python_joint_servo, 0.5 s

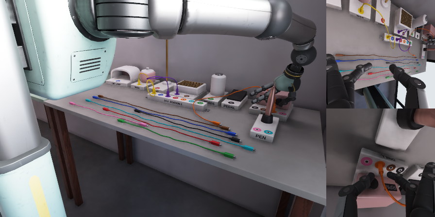R joints 87 42 -102 33 -63 26 -26, 712 -481 851, 30 24 -93, -42 90 10, 28, tips 0 -23 145, 23 100 132, 0 22 146, -23 102 129. L joints 119 82 -106 126 -64 16 -125, 481 276 1024, 31 -46 -83, 0 -88 48, 40, tips 0 29 145, 23 -102 130, 0 -28 147, -23 -98 133. Torso joints 690. Base. Camera -255 -529 1180, 77 50 -39, 54 -84 -1
right.servo_j([1.516, 0.729, -1.784, 0.578, -1.097, 0.455, -0.447])
right.gripper.move(0.028)
right.move_thumb(0.000, -0.023, 0.145)
right.move_index(0.023, 0.100, 0.132)
right.move_middle(0.000, 0.022, 0.146)
right.move_ring(-0.023, 0.102, 0.129)
left.servo_j([2.083, 1.429, -1.850, 2.199, -1.115, 0.279, -2.173])
left.gripper.move(0.040)
left.move_thumb(0.000, 0.029, 0.145)
left.move_index(0.023, -0.102, 0.130)
left.move_middle(0.000, -0.028, 0.147)
left.move_ring(-0.023, -0.098, 0.133)
torso.move(0.690)
base.move(0.000, 0.000, 0.000)

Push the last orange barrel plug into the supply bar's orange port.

right.servo_j([1.754, 0.734, -1.928, 0.613, -1.238, 0.537, -0.432])
right.move_index(0.023, 0.103, 0.129)
right.move_middle(0.000, 0.023, 0.146)
right.move_ring(-0.023, 0.103, 0.129)
left.servo_j([2.082, 1.430, -1.850, 2.199, -1.114, 0.277, -2.174])
left.move_thumb(0.000, 0.030, 0.145)
left.move_index(0.023, -0.103, 0.129)
left.move_ring(-0.023, -0.102, 0.129)
